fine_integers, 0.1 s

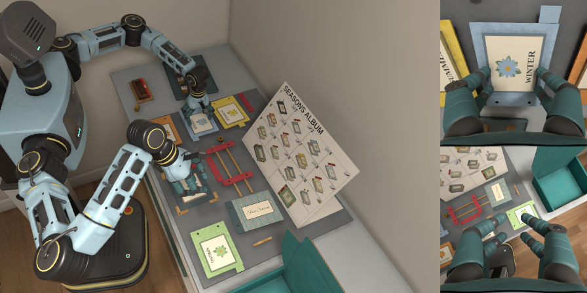R 462 -304 329, 49 -9 -87, -18 -98 0, 22, tips 19 -19 131, 19 19 131, -19 19 131, -19 -20 131. L 514 195 37, 0 0 -100, -97 -25 0, 70, tips 19 43 131, 19 -44 131, -19 -44 131, -19 44 131. Base. Camera 416 -797 1132, 12 60 -79, 99 -15 4
46158,-30382,32874,29818,-2641,7976,2213,1858,-1913,13140,1857,1920,13124,-1857,1941,13097,-1857,-1972,13087,51425,19523,3739,24866,-19198,2,7047,1857,4256,13120,1857,-4410,13124,-1857,-4365,13120,-1857,4417,13125,0,0,0

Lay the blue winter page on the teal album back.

46180,-30385,32864,29817,-2637,7968,2204,1858,-1908,13143,1857,1911,13129,-1857,1948,13091,-1857,-1982,13082,51418,19495,3774,24861,-19195,-7,4955,1859,2100,12818,1857,-1273,12628,-1857,-1175,12626,-1857,1197,12629,-14,-11,1
